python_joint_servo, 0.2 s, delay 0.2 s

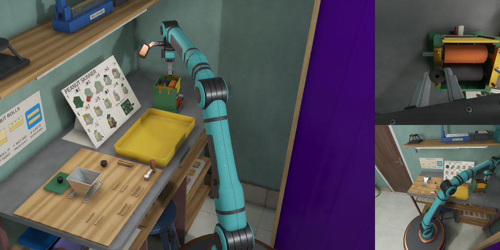R joints -22 27 59 0 93 -72, 859 327 174, 0 0 -100, -100 -7 0, 26. Base. Camera -1182 163 1146, 84 3 -54, 5 -100 2
arm.servo_j([-0.390, 0.478, 1.036, -0.002, 1.626, -1.255])
arm.gripper.move(0.026)
base.move(0.000, 0.000, 0.000)

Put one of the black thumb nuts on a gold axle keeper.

arm.servo_j([-0.388, 0.478, 1.040, 0.002, 1.624, -0.167])
arm.gripper.move(0.000)
